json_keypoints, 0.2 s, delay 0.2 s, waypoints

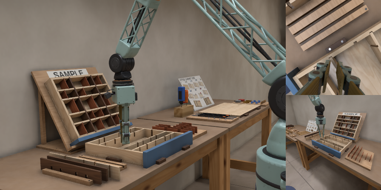R 751 -49 102, 0 -1 -100, 78 -63 0, 18. Camera -177 1108 477, 58 -81 -12, -82 -58 -2
{"arm": {"points": [751.3, -47.9, 222.4, 735.8, -37.4, 102.3, 765.6, -61.2, 102.5]}}

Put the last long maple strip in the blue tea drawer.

{"arm": {"points": [771.4, 25.9, 222.4, 760.0, 41.9, 102.5, 781.7, 10.5, 102.3]}}
